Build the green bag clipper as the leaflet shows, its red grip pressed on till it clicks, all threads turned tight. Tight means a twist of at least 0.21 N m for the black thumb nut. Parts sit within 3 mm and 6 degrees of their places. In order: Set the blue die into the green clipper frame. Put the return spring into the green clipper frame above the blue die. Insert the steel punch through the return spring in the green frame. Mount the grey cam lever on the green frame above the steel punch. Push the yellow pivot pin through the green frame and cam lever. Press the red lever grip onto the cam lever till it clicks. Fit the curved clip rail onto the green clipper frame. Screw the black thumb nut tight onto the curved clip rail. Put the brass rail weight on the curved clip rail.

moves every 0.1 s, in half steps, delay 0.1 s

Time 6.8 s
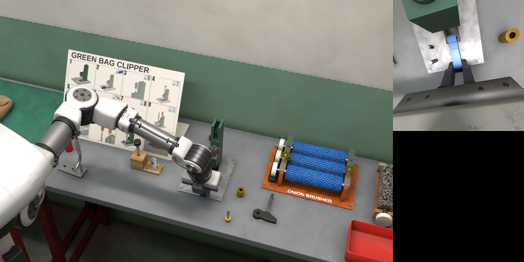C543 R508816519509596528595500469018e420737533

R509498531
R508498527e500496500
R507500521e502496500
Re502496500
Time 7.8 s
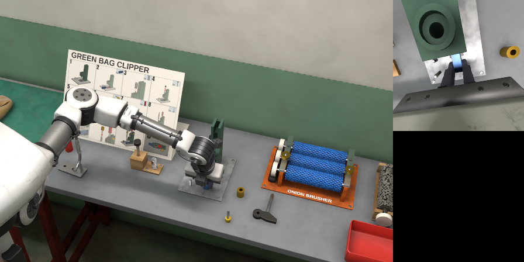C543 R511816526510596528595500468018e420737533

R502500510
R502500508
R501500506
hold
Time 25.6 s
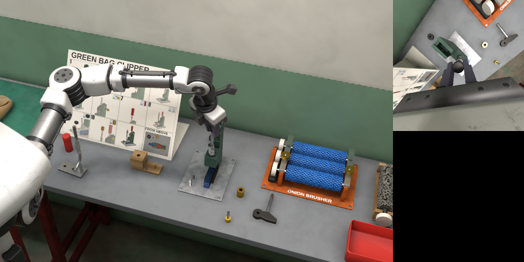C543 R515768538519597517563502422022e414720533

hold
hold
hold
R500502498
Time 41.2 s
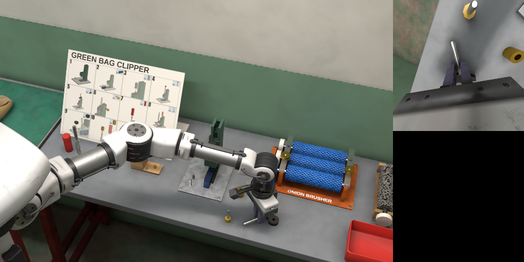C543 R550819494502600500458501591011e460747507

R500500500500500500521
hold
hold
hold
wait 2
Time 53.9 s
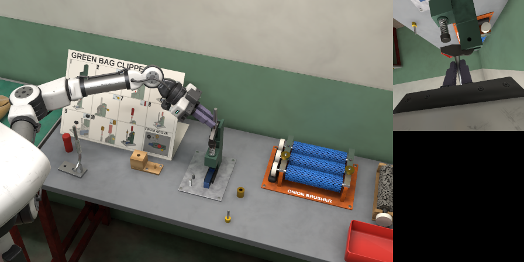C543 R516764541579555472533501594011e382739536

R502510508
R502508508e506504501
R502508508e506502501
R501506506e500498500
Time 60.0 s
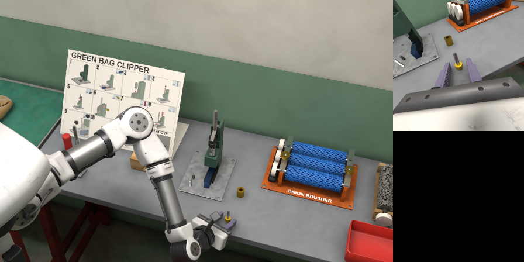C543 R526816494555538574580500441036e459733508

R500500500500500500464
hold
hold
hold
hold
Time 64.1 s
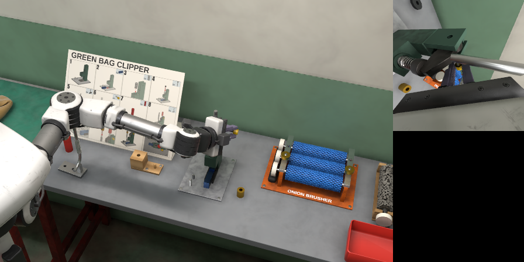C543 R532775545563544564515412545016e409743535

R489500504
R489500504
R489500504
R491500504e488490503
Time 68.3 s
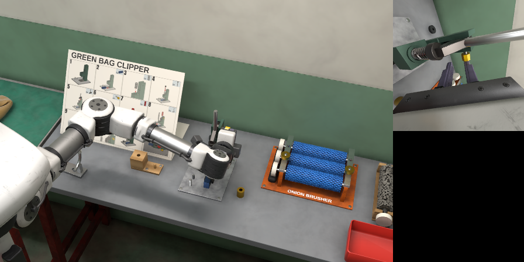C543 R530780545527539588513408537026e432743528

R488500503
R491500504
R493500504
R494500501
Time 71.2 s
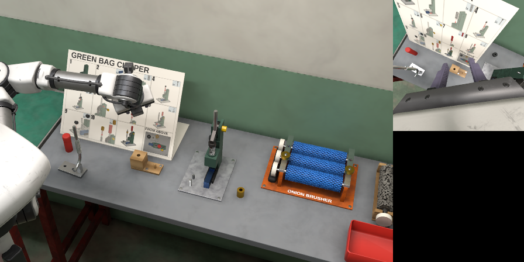C543 R454756551499581558595483524048e365714529

R381556536476532520500e382542448
R383558535477534515500e393544441
R385562537478534513500e401550438
R387564535481534508500e412548433
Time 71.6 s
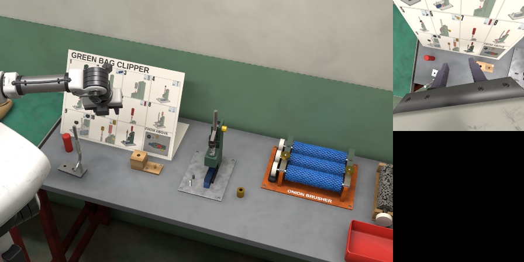C543 R431767558499590544600499503048e342722519

R389568534485532505500
R392570531486532503500
R396574531488532503500
R407574526492528500500
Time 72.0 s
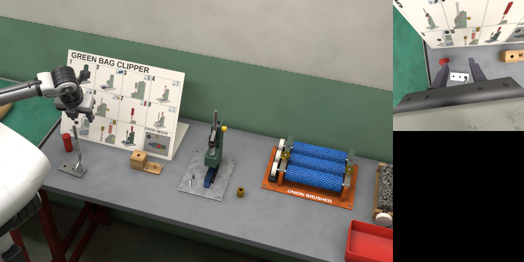C543 R409781565504594533598502481048e325733506

R424572518494524499500e465540450
R452556506496516499500
R475540499
R491520496500502500500
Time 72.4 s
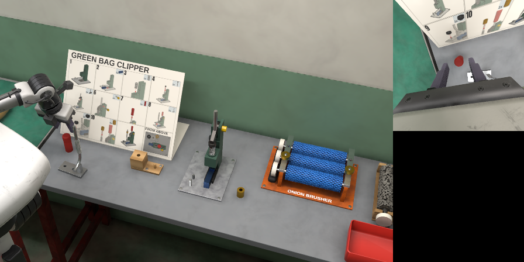C543 R394795569510596527594500465048e318741496

R498508498
hold
hold
R502508502
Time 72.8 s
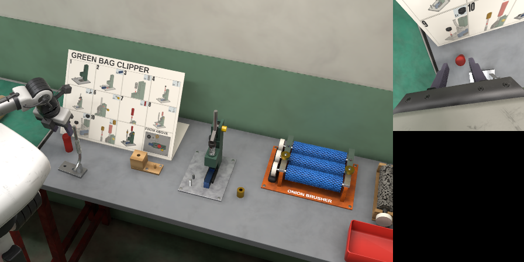C543 R392797569510596527593500464048e317743494

R507520503
R509534504
R509540504
R505542505
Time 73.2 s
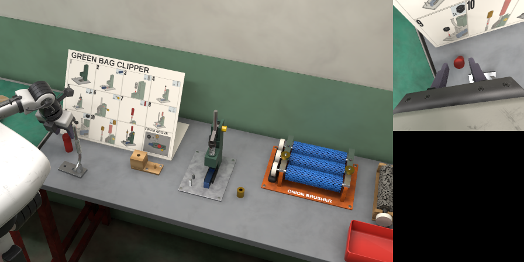C543 R394802569510596527593500464048e318745495

R503540505
R501534504
R501524504
R500514502
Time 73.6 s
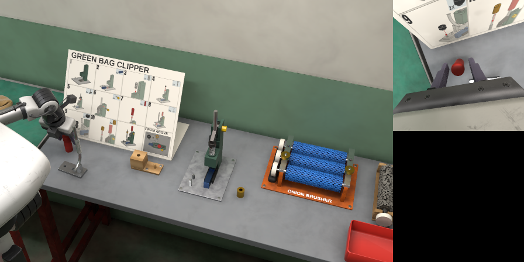C543 R394809570510596527593500464048e319749496

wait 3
R500500500500500500460
R500500500500500500460
R500500500500500500460
hold
hold
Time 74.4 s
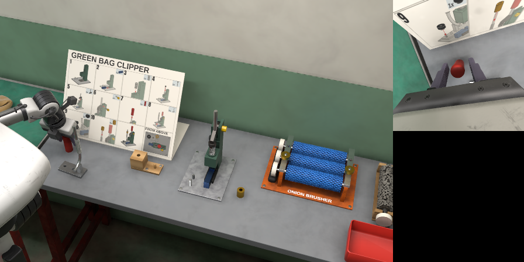C543 R395810570510596527593500464048e319750496

R500500500500500500463
hold
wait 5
R500488500
R500472500
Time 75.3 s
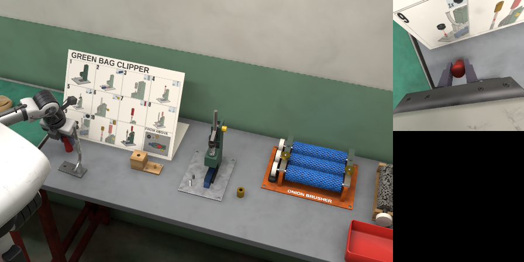C543 R395810570510596527593500464026e319750496

R509444502500502500500
R522424506500504500500e506456517
R543408501500508500500e517446531
R566404492500510500500e527448541
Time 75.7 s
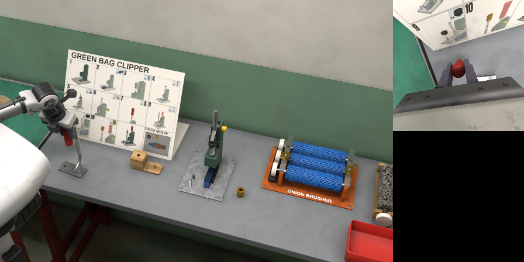C543 R396801571511596527593500463026e319745498

R584408484500514498500e535454550
R596414481500516498500
R602424478500516500500
R606430477500516500500e559456557
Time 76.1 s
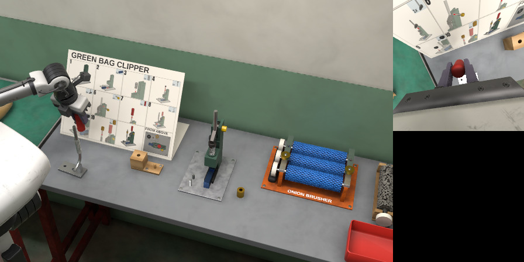C543 R411783568513596526589500455026e326735507

R607434475500518500500e563456554
R609436474500518500500e571462554
R613440472500518500500e577466553
R613444474500518500500e584462549
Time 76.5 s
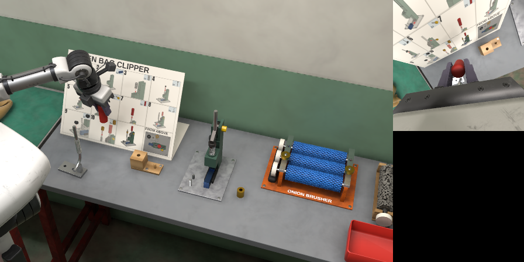C543 R432769563516596525583500445026e339727518

R615446473500518498500e587462545
R615448475500518498500e593468541
R617450475500518500500e598468536
R617452475500520500500e605468531
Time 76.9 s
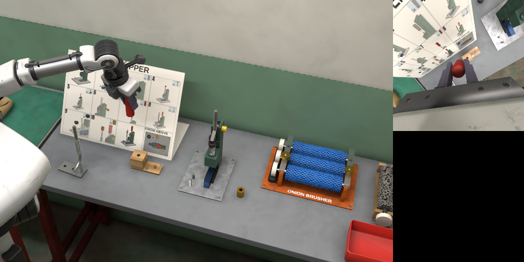C543 R455758558519596522576500435026e357720527

R617454475502520500500e605470524
R618456477502520498500e606474518
R620458476500518498500e609476511
R620460476500518500500e613478504
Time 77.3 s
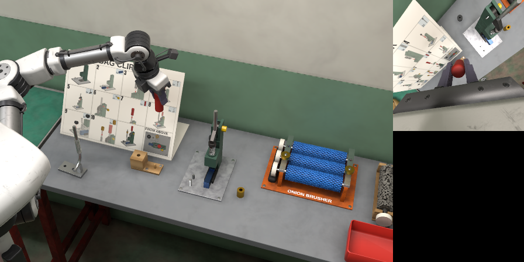C543 R479749553522596520566501425026e378714532

R621464474500520500500e616482498
R619468474502520500500e617484491
R609476476500518498500e601488486
R594486480502516498500
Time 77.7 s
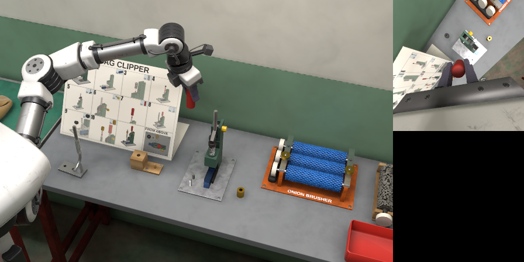C543 R503741547524596516556500417026e402710532

R567500488
R541508493502506500500
hold
R504502499500502500500
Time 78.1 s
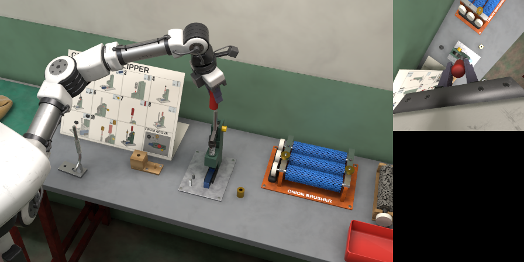C543 R517740544525596515549501413026e415709529

hold
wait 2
R500502500
R500504500498498500500
R502508502498496498500
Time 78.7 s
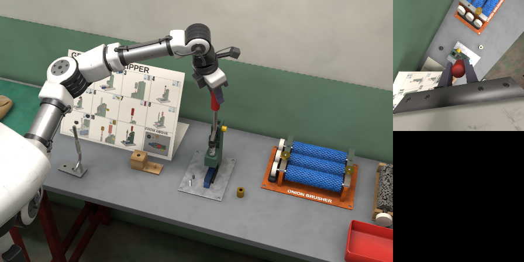C543 R518741544526596515548501412026e416710529

R502510502498494498500
R502512502498494498500
R502512502498494500500
R500512502
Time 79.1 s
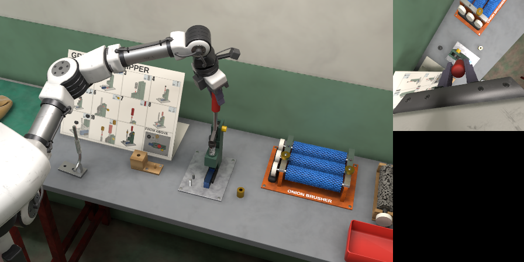C543 R518742544526596514551499414026e416711530

R500512500
R500512500
R500510500
R500506500
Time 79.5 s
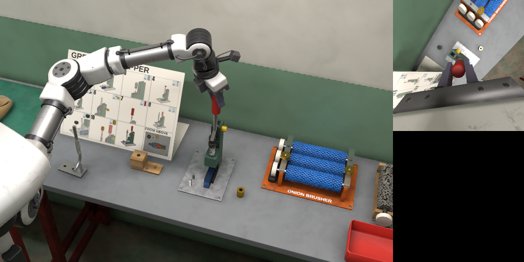C543 R519745544525596514553499415026e416712530

hold
hold
R500510500
R500522500
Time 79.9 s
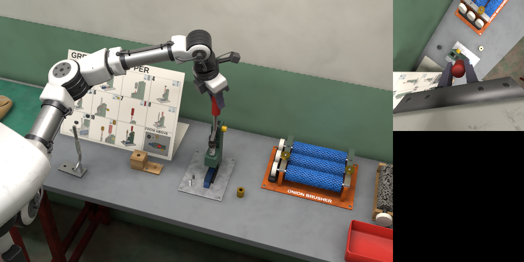C543 R519746544525596514553499415026e416713530

R500532500e491510504
R500534500
R500530500
R500524500
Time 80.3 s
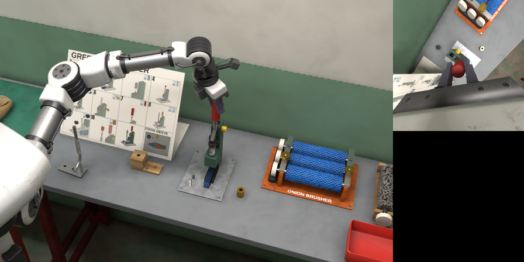C543 R518752544525596514553499415026e415714531

R500518500
R500514500
R500510500
R500512500500500500500
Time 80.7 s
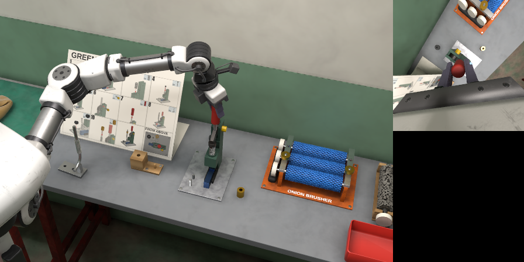C543 R518755544526596515553499415026e415717532

hold
hold
R502506502
R502502500
R502498500
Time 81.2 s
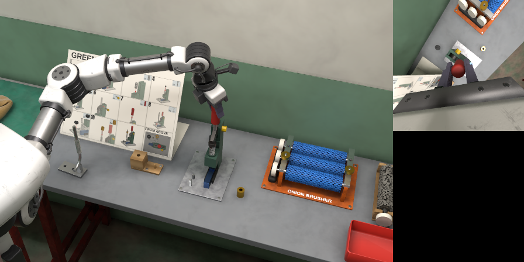C543 R518755544526595515553499415026e414717532

R500492500
hold
R500494500500498498500
hold
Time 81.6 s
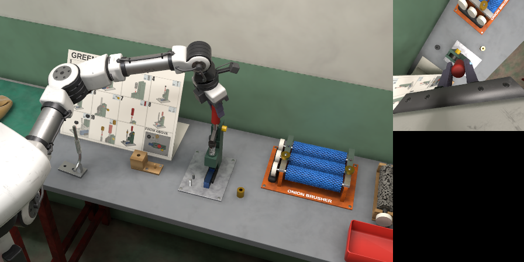C543 R519754544525596514553499415026e415717532

hold
hold
R500500500
hold
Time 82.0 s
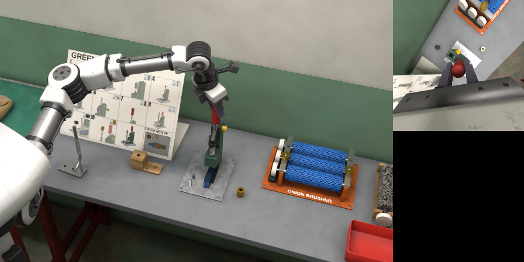C543 R519754544526596514553498415026e415717532

hold
hold
R500500500
hold
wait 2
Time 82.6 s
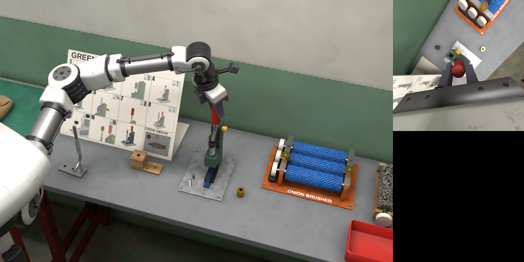C543 R519755544526596515553499415026e415717532

hold
R500498500500500500514
hold
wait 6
R495486497500500500490
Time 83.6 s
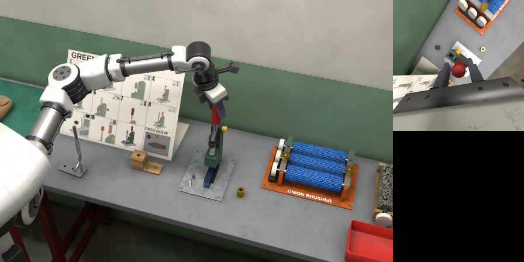C543 R519754544526595515553499415040e415717532

R491468496
R486446493
R480438492
R457442491494490501500e471466496
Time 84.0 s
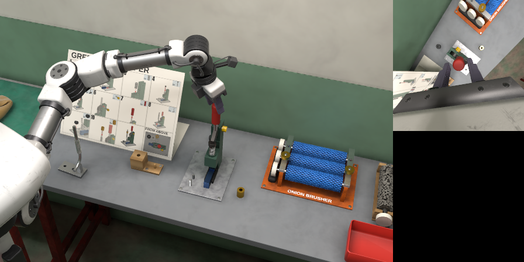C543 R517747543526595515553498415037e414715531

R431458494490478502500
R402478499484462503500
R380498501480452504500e406498510
R368512504477448505500e393502507
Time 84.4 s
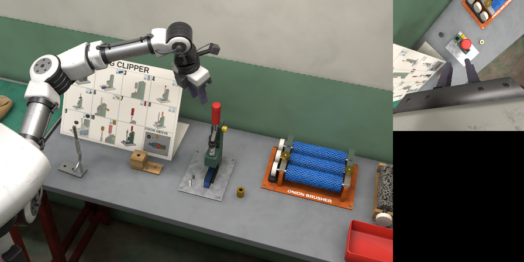C543 R502740543522597512568493427030e404710532

R368518504477446505500e387506500
R368522504477444505500e390512495
R368524504477444507500e391516489
R370526503477446505500e389518481
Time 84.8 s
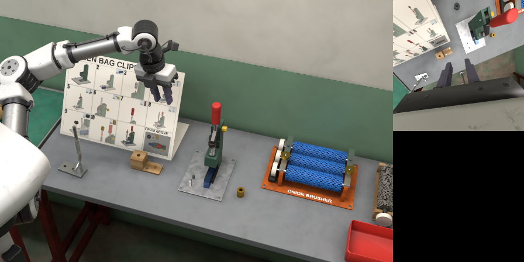C543 R475743544516599504590487458030e382711532

R370528503477446505500e392520474
R370530503477444505500e393522468
R372530505477444507500e395522461
R372534505477446507500e398524454
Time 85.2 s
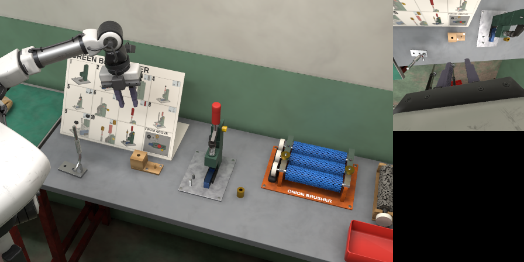C543 R450749545513599494599486497030e360715527

R374536505477448507500e403522447
R376540502479448507500e406526443
R380542501479448507500e413526439
R392542503480454504500e426524442
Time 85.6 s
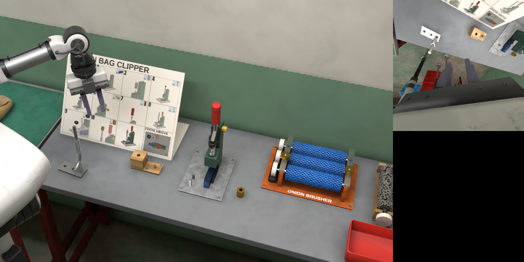C543 R425756546513598484594493534030e340720517

R411542503482462504500
R441536500489474504500
R467530499495484503500
R487516499
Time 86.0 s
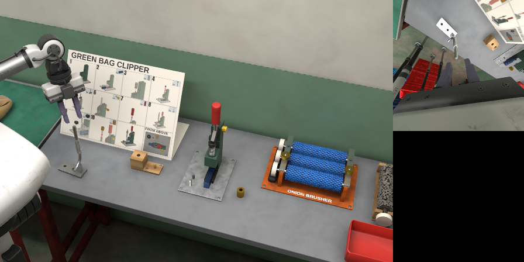C543 R409764546516596477583500556030e328725508

hold
R500500500
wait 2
R502512500
R503524497
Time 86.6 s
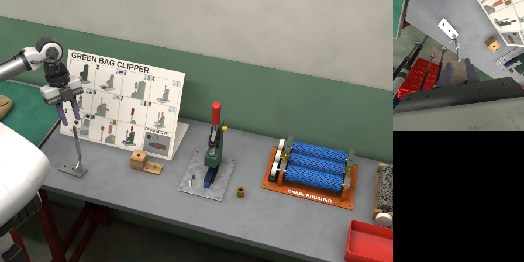C543 R408765546516596478582500558030e327726506

R507538496498500500500e498512500
R507544494
R507546494
R505544495
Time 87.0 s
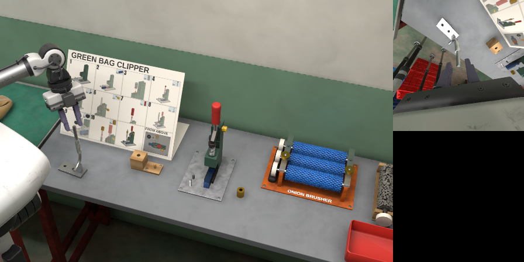C543 R409772545516596477582501558030e327728507

R503536497
R502528498
R500516498
hold
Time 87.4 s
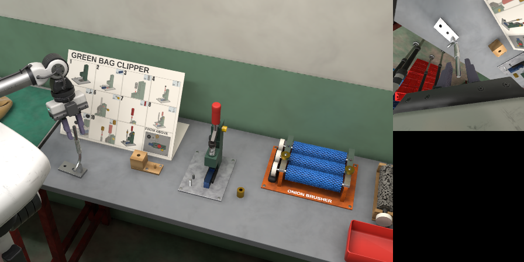C543 R410779544516596477582501558030e326733507

hold
hold
R500500500500500500470
hold
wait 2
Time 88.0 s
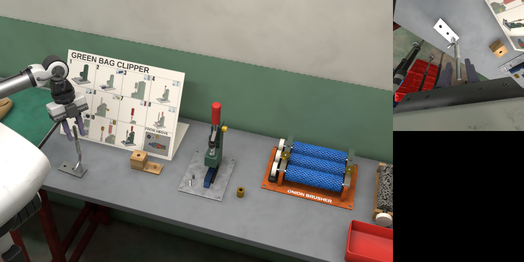C543 R410780544516596477582501558027e326733507

hold
hold
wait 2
R500488500
R504472499500498500500e505478503
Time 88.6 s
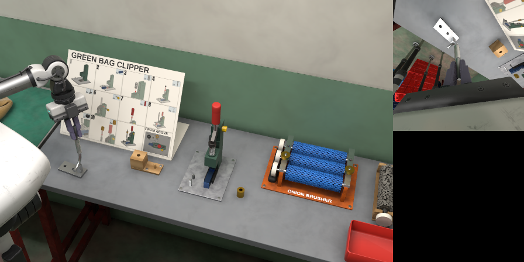C543 R410780544516596477582500558010e326734507

R516450501501490504500e512462510
R535432501502478508500e525446519
R566432500503460514500e544430532
R594442500504444518500e562420542
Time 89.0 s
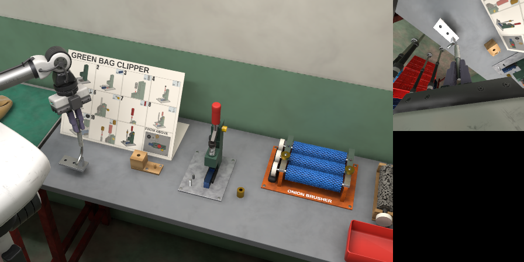C543 R414770544515597479575503566010e328728508

R610460499506436517500e578424547
R615470500507432515500e583430544
R615480502510432510500
R617486501510430508500e589468544
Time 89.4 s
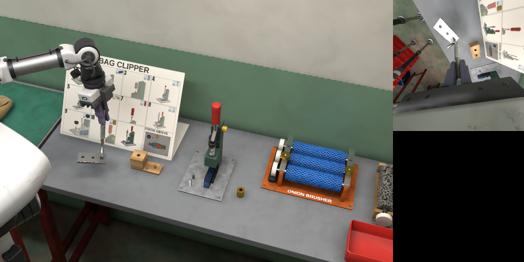C543 R436763544511599488539507592010e343713517

R619492501511430504500e594484545
R621496501510430500500e600500546
R621498501509430496500e602494537
R623502500509430492500e604504535
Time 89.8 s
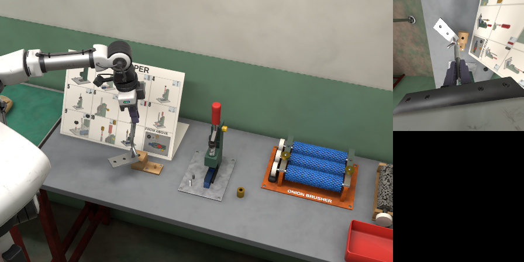C543 R460762544512599501493500600010e361708526

R625506502508432488500e602508529
R625512502507434486500e603510523
R613518502505442485500e593506515
R595518504503454485500e577504508
